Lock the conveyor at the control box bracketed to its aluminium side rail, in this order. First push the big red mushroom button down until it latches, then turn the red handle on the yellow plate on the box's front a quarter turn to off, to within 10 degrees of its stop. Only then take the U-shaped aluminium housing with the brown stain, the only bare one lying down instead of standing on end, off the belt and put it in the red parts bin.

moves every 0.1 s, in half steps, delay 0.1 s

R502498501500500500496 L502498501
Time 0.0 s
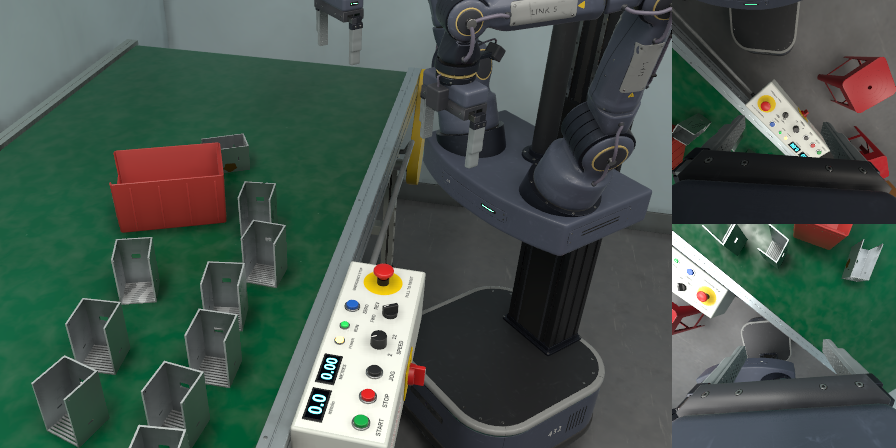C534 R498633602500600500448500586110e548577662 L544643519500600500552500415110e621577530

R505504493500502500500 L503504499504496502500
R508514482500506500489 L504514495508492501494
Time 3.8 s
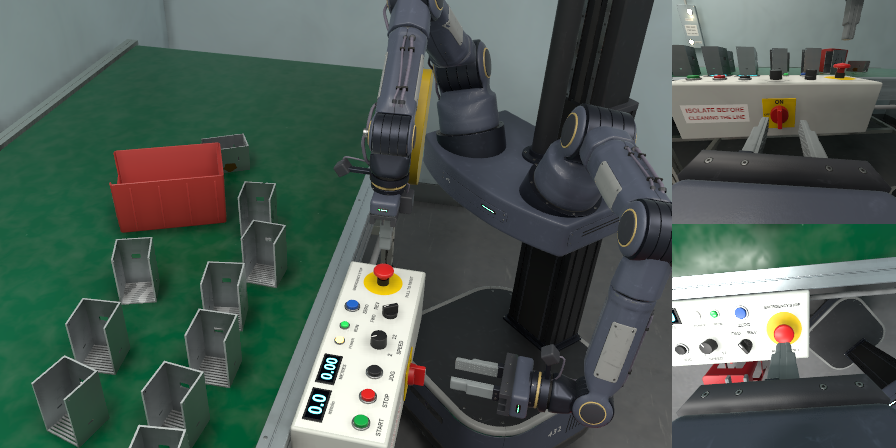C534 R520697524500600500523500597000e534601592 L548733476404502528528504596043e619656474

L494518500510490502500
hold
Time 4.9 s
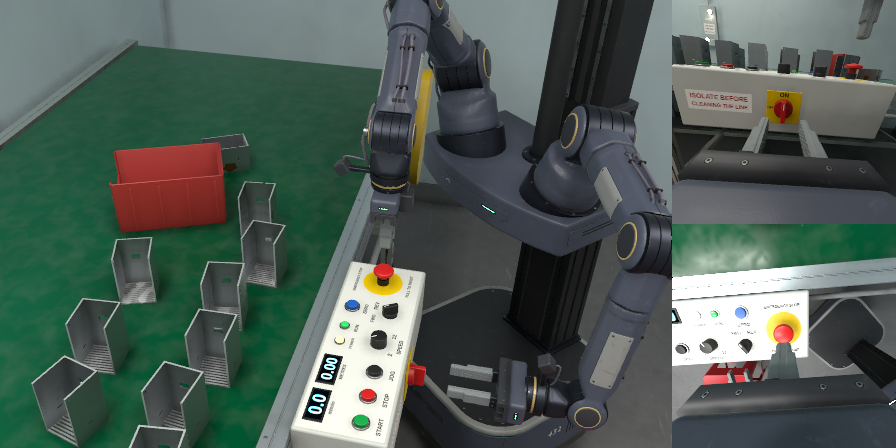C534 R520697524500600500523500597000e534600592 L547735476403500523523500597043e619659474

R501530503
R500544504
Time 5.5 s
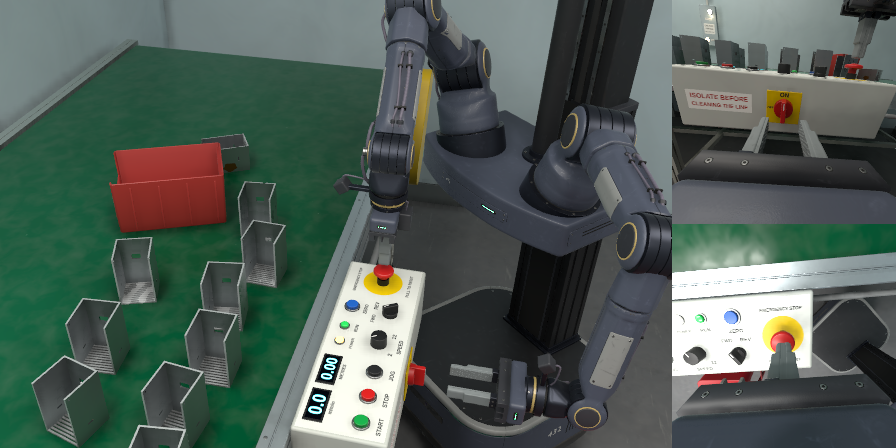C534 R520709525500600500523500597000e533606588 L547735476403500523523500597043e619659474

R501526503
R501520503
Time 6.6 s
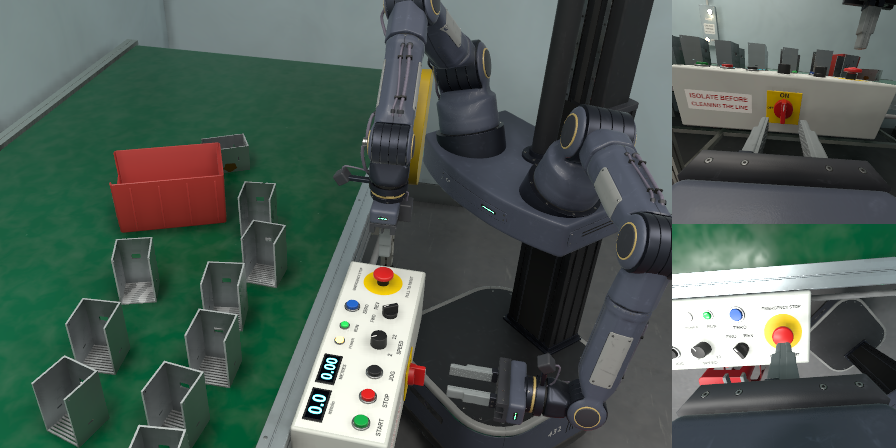C534 R520696525500600500520500598007e534599594 L547735476403500523523500597043e619659474

R475414539499486502500 L453498513
R456442568499486502506 L451498514500500500487
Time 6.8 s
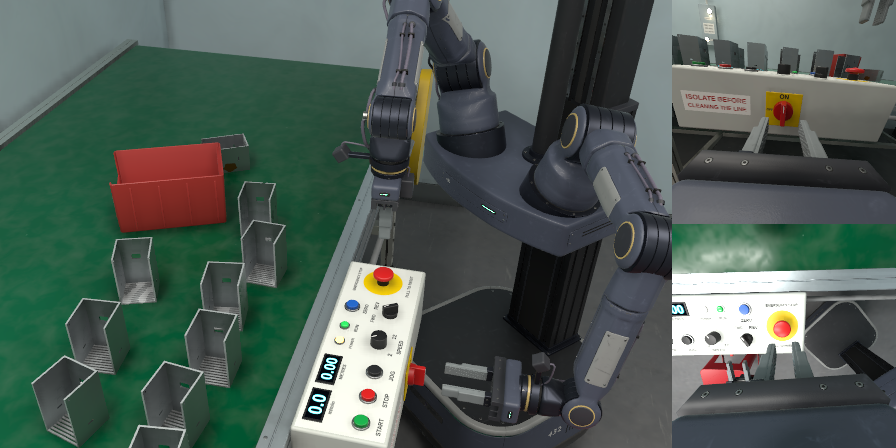C534 R519685527500600500515500599026e534594600 L542735477403500524524500597039e616659474

R445468585501488503500 L453496513
R442486591500490504505 L461496510498500499470e471504503
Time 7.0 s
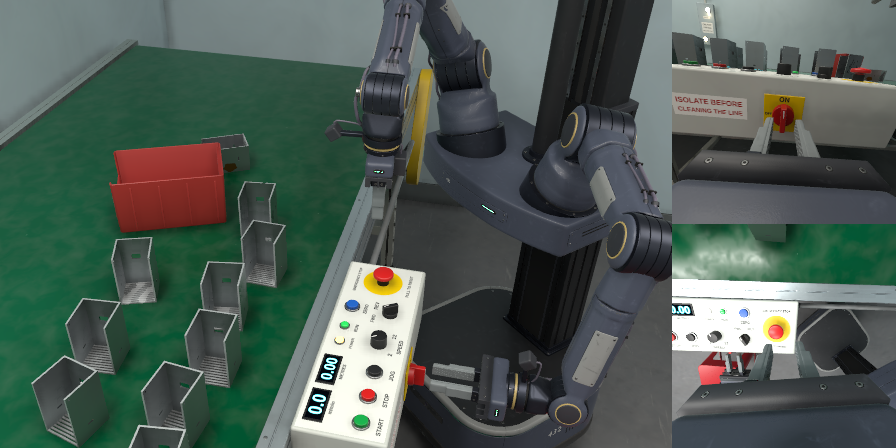C534 R513680535499600499510501599032e532590608 L537735478403500524524500597030e613660475

R442498591500490504500 L480498507
R439500594500490504505
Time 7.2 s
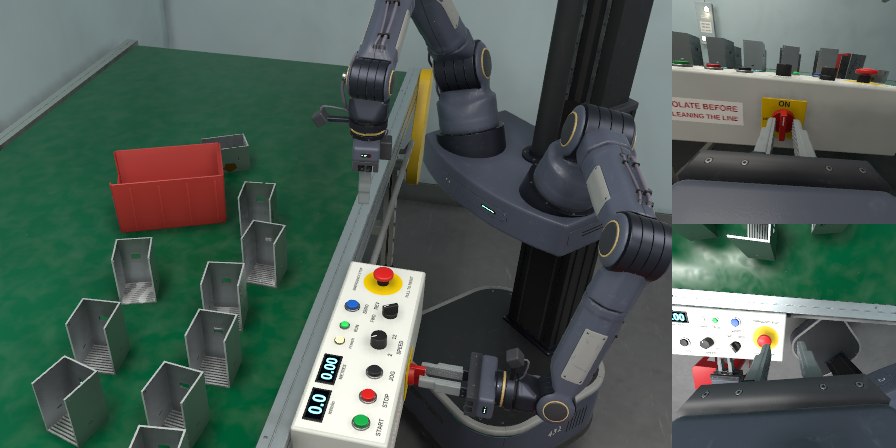C534 R507679545497600499506501600037e530588615 L533734479403500524524500597010e611659475

R440500590500492504500
R439500594500492504505
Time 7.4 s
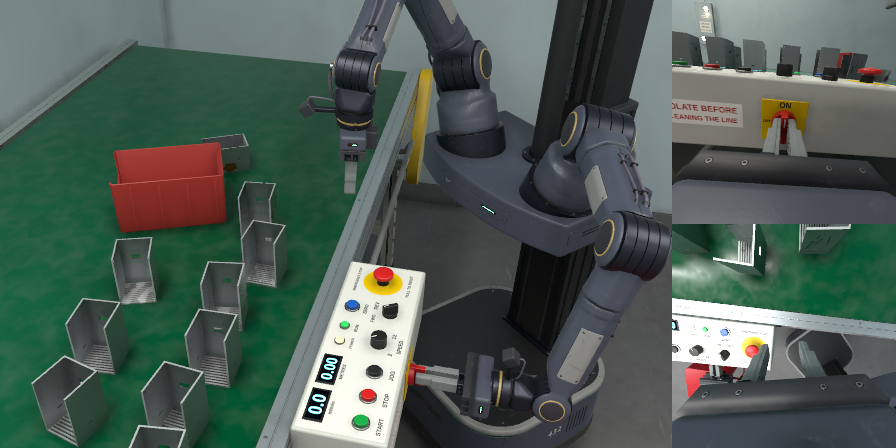C534 R500679554496600499503501600042e529586622 L533734479403500524524500597009e611659475

R438502595501492503500 L500498504
R439502594499492502506
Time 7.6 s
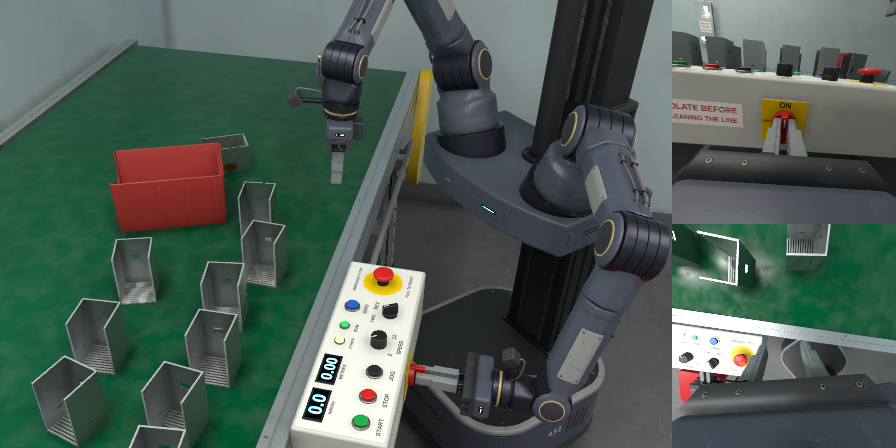C534 R493679564494600499499501600047e528585629 L533734479403500524524500597009e611660475

R442500593500492504500
R442500593500490504505
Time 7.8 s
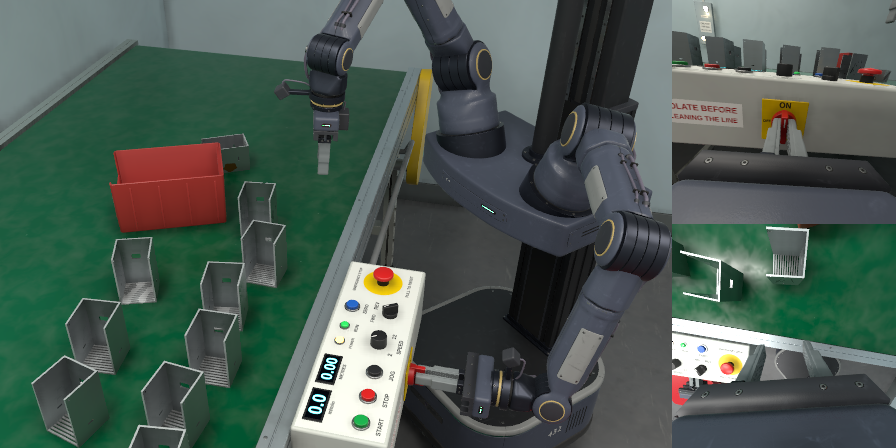C534 R488680572494600499497501600053e528584632 L533734479403500524524500597009e611660475

R440502590500490504500
R439502594500492504505
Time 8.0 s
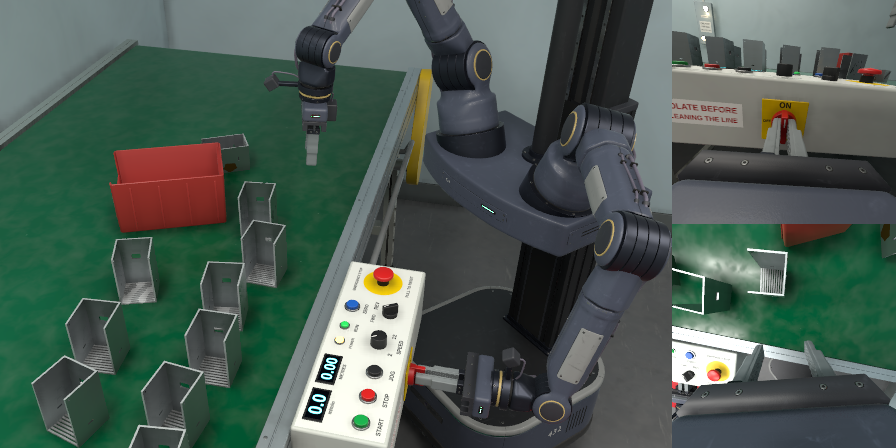C534 R480680584492600498492501600058e527583641 L533734479403500524524500597009e611660475

R442502593500492504500
R439500594498492504505
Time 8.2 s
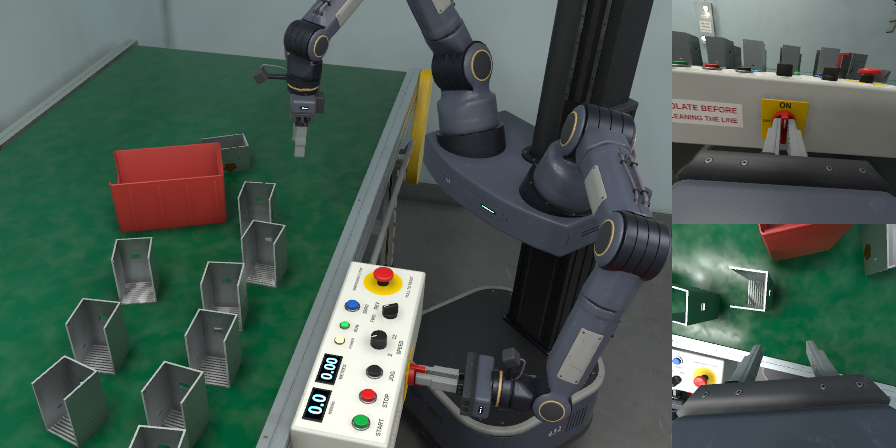C534 R474680594491600498490501599063e527583645 L533734479403500524524500597009e611660475

R437500593498492504500
R439500594500492504505
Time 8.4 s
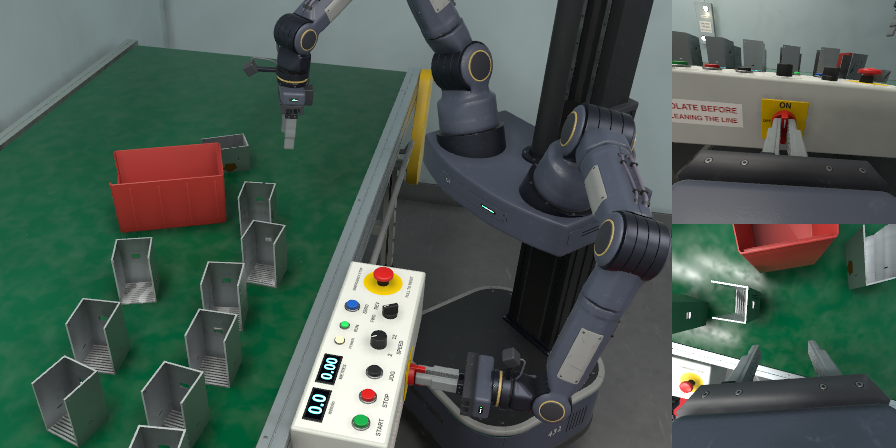C534 R467680604489599497486501599068e527584649 L533734479403500524524500597009e611660475

R440502592501490503500
R439502594500490504505
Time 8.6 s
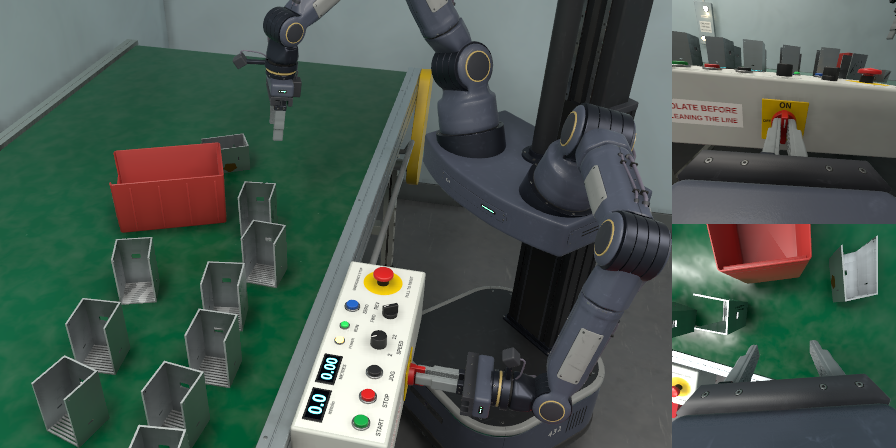C534 R462680611488599497484501599073e526584651 L533734479403500524524500597009e611660475

R439502594500492504500e482516533
R442500593500492504506
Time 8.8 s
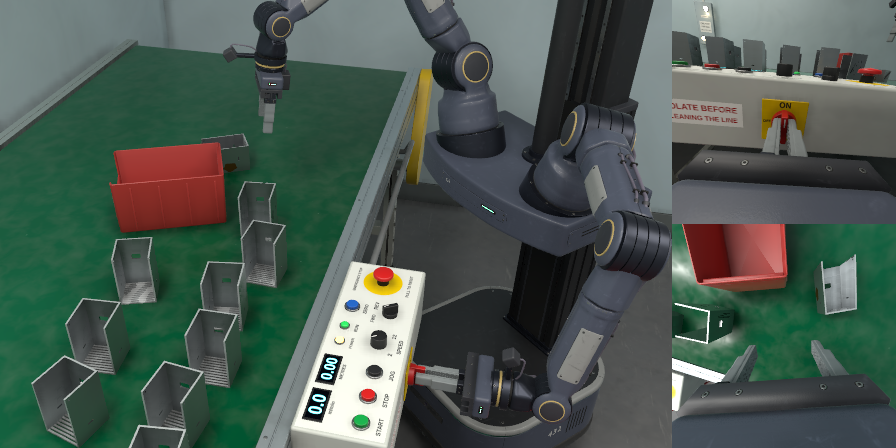C534 R456681621488599497480501598078e525586654 L533734479403500524524500597009e611660475

R442502593500492504500
R444502587500492504500
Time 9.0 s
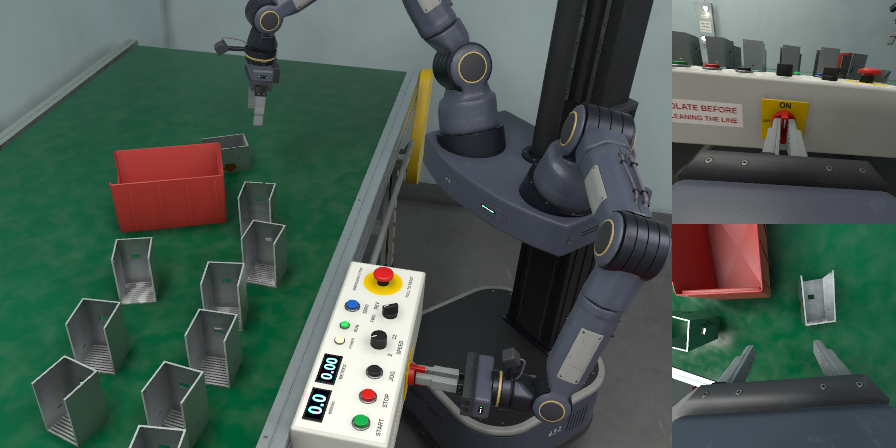C534 R449681631486599496477501597084e523587658 L533734479403500524524500597009e611660475

R456502568501492503500
R472500547
